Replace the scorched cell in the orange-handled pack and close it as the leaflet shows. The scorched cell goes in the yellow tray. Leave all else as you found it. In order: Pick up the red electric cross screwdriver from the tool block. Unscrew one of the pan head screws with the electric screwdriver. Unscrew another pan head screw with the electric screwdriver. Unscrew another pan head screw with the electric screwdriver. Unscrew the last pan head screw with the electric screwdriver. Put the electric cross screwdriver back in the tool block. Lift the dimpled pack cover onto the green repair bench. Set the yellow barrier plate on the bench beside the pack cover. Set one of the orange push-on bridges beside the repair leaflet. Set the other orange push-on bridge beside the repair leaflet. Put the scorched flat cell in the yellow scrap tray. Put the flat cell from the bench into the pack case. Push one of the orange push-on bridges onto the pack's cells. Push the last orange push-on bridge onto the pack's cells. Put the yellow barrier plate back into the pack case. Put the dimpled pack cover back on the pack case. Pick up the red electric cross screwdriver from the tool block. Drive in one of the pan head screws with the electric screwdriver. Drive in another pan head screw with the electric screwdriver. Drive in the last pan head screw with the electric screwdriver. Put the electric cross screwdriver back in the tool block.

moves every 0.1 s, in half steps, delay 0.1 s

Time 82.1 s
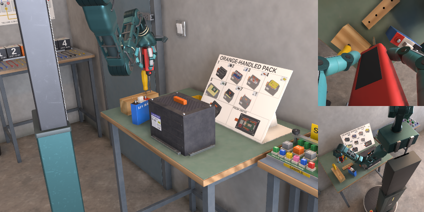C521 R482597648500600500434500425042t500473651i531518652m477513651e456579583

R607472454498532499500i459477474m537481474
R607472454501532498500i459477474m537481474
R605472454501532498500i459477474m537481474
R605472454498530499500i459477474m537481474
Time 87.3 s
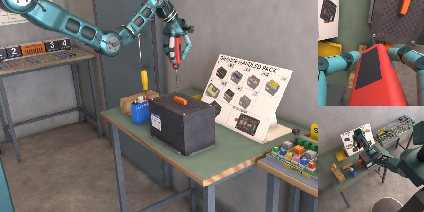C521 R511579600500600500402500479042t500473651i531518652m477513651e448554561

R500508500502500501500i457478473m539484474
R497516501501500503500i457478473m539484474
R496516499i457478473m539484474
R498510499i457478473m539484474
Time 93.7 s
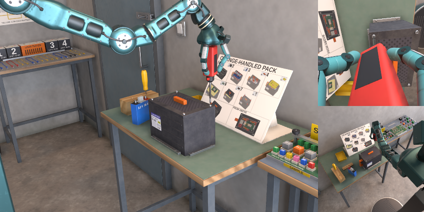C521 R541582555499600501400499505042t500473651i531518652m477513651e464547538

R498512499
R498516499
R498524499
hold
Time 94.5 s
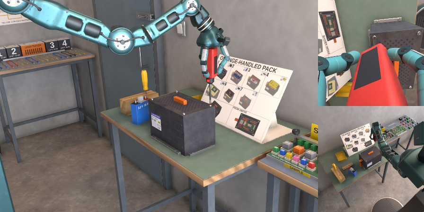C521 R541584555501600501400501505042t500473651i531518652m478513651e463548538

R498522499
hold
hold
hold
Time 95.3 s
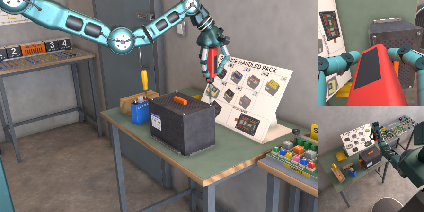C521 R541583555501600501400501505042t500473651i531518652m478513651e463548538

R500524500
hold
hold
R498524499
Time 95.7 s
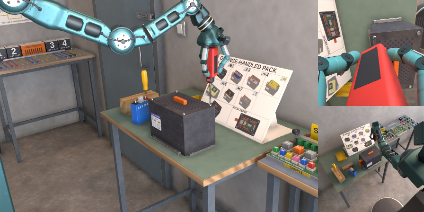C521 R541583555501600501400501505042t500473651i531518652m478513651e464547538

hold
hold
R500524500
hold
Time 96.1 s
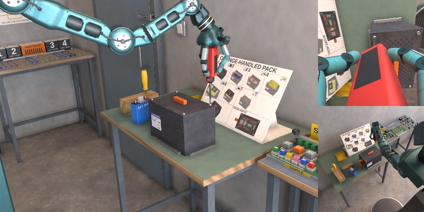C521 R541583555501600501400501505042t500473651i531518652m478513651e464548538

hold
hold
hold
hold
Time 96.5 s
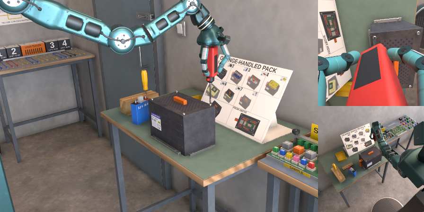C521 R541583555501600501400501505042t500473651i531518652m478513651e464547538

R498524499
hold
hold
hold
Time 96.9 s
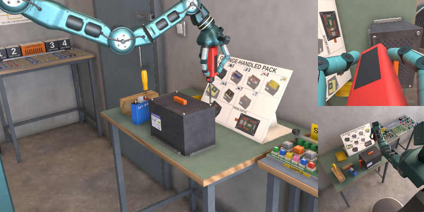C521 R541583555501600501400501505042t500473651i531518652m478513651e464548538

R499500502
R496480499
R484470490500504500500
R464470475500510500500
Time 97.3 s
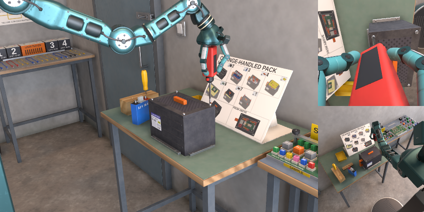C521 R540581555499600501400499505042t500473651i531518652m478513651e463548538

R436482459500516500500
R415488445500522500500
R407496438500526500500
R415500441499526502500
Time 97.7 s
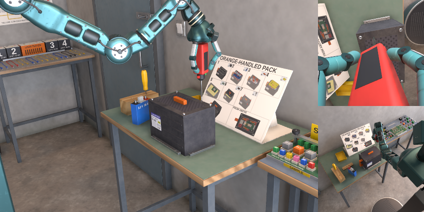C521 R529578547500600501401500516042t500473651i531518652m478513651e458557536

R437512457499518504500
R460518474499512502500
R481514487
R493504495499502502500
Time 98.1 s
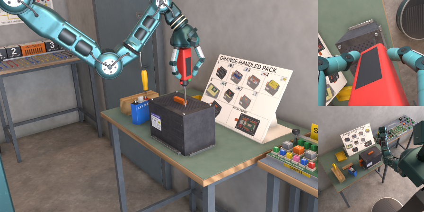C521 R515580538501600501405500530042t500473651i531518652m478513651e450567531

hold
hold
R500504500497500501500
R499510502
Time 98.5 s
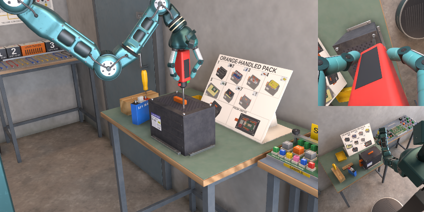C521 R515581538500600501405500530042t500473651i531518652m478513651e450567532

R497512501
R498510499
R498510499
R500510500
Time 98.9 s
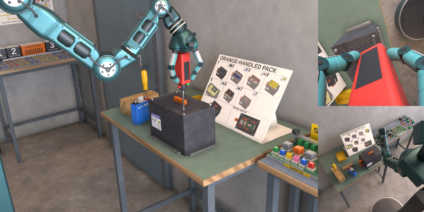C521 R515583538500600500405500530042t500473651i531518652m478513651e449568531

R500514500
R498520499
R498520499
hold
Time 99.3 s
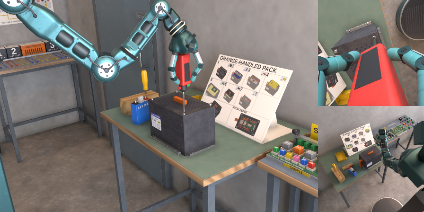C521 R515584538500600500405500530042t500473651i531518652m478513651e449568531

hold
hold
hold
hold
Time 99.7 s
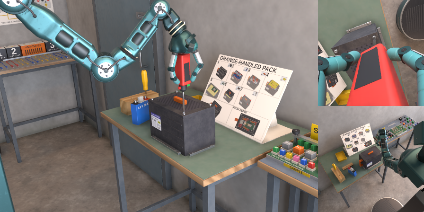C521 R515584538501600500405501530042t500473651i531518652m478513651e449568531

hold
R499520502
hold
R500520500
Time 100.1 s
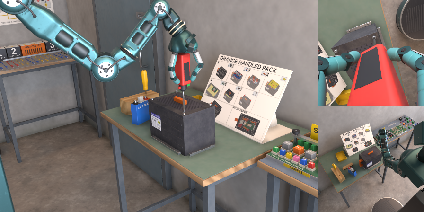C521 R515584538501600500405501530042t500473651i531518652m478513651e449568531

hold
R498520499
hold
R500520500
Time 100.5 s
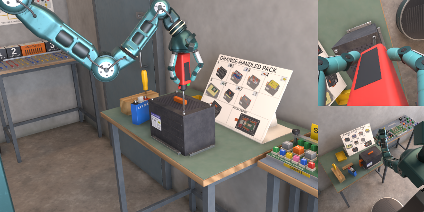C521 R515583538501600500405501530042t500473651i531518652m478513651e449568532

hold
hold
hold
hold
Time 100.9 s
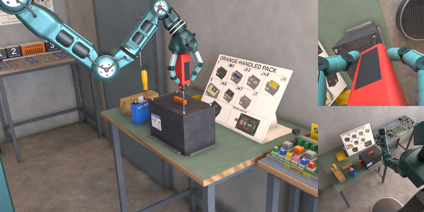C521 R515583538501600500405501530042t500473651i531518652m478513651e449568532

R498520499
hold
hold
hold
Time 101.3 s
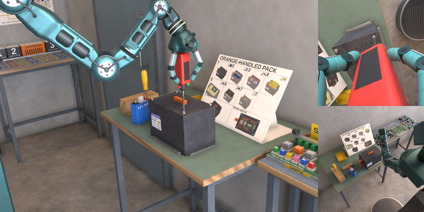C521 R515583538501600500405501530042t500473651i531518652m478513651e449568532

R500522500
hold
R500522500
hold
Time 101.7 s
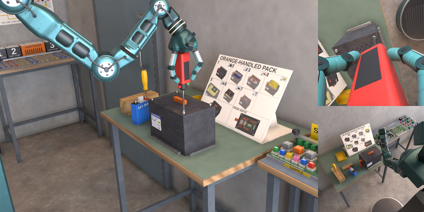C521 R515583538501600500405501530042t500473651i531518652m478513651e449568532

hold
R500520500
hold
hold
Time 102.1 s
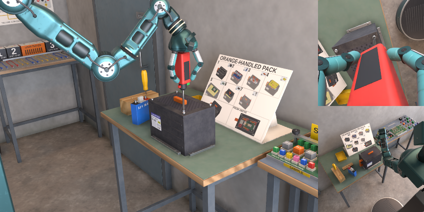C521 R515583538500600500405500530042t500473651i531518652m478513651e449568532

R500498500
R497478503499498502500
R489470519500492500500
R473472541500486500500
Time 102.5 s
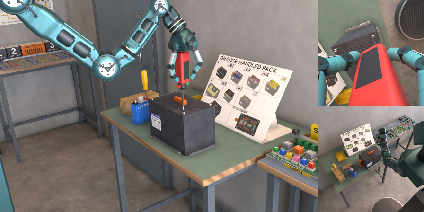C521 R515580538499600500404500529042t500473651i531518652m478513651e450567533

R454484566500478500500
R441494583500474500500
R438498593500470500500
R439498591499470502500
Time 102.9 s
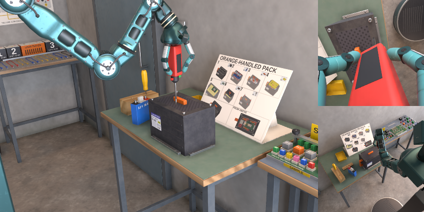C521 R505578552500600500401500514042t500473651i531518652m478513651e445569540

R441498592499470502500
R441498590500470500500
R439500589502470501500
R441500585502472501500
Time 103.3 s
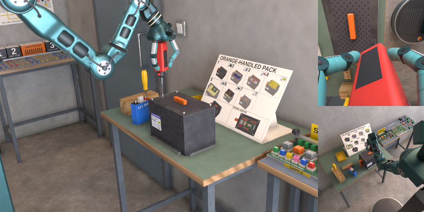C521 R493578571500600499400500492042t500473651i531518652m478513651e438571549

R454508565500478500500
R474516540500486500500
R490514516
R497506503501498503500
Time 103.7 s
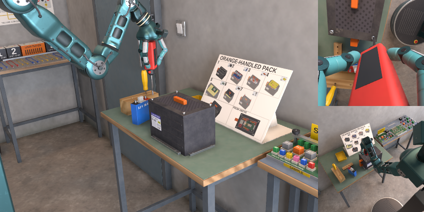C521 R485580583500600499402500479042t500473651i531518652m478513651e434572552

hold
hold
R498502499
R498506499501500498500
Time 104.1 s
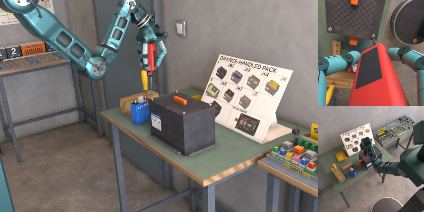C521 R485581583499600499403499478042t500473651i531518652m478513651e434572552

R501508498
R501508498
R501510498
R498512499
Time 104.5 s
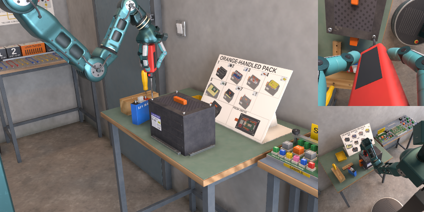C521 R485583583500600500403500478042t500473651i531518652m478513651e433574551

R498514499
R498518499
hold
hold
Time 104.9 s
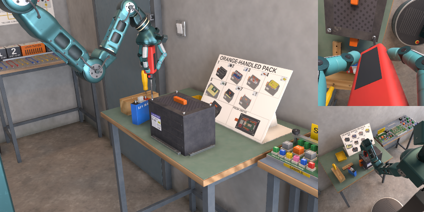C521 R485584583501600500403501478042t500473651i531518652m478513651e432574551

hold
hold
R500516500
hold
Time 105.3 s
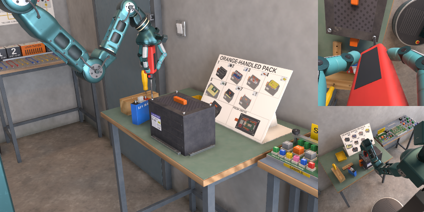C521 R485584583501600500403501478042t500473651i531518652m478513651e432574551

hold
hold
hold
hold
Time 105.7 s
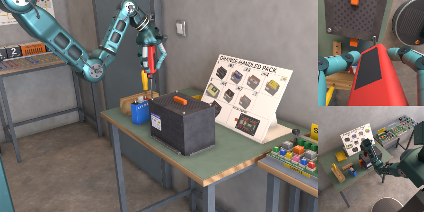C521 R485584583501600500403501478042t500473651i531518652m478513651e432574551

R500516500
hold
hold
hold
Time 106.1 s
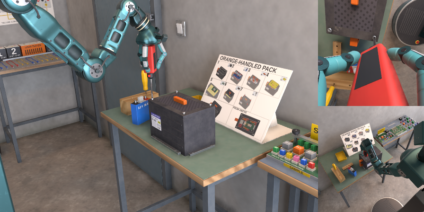C521 R485583583501600500403501478042t500473651i531518652m478513651e432574551

hold
hold
R500518500
hold
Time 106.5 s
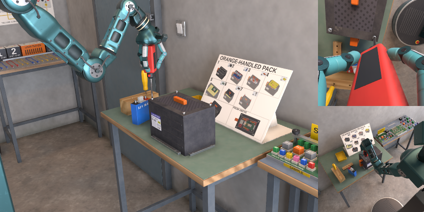C521 R485583583501600500403501478042t500473651i531518652m478513651e432574551

hold
R500518500
hold
hold
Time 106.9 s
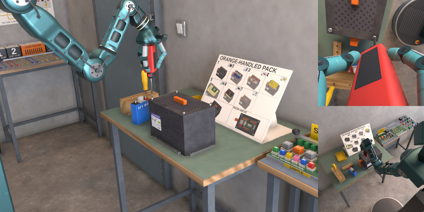C521 R485583584501600500403501478042t500473651i531518652m478513651e433573551

R501518498
hold
hold
hold
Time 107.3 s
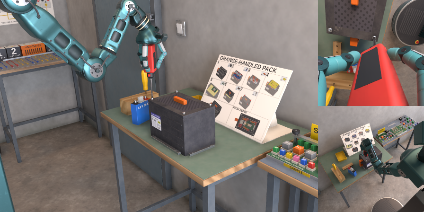C521 R485583583501600500403501478042t500473651i531518652m478513651e433574551

R500516500
hold
hold
R500518500
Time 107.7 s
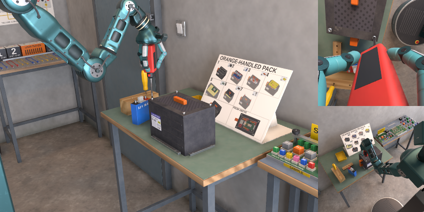C521 R485583583501600500403501478042t500473651i531518652m478513651e433573551

R500520500
hold
hold
hold
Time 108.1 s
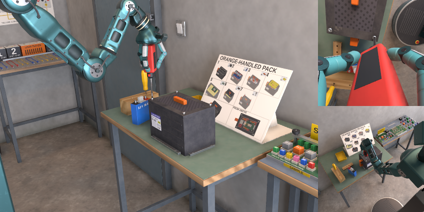C521 R485583583501600500403501478042t500473651i531518652m478513651e433574551

R500516500
R500504500
R500488500
R500474500
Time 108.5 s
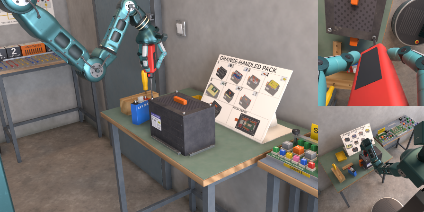C521 R485583583500600500403500478042t500473651i531518652m478513651e433573551

R500464500
R499474497
hold
hold
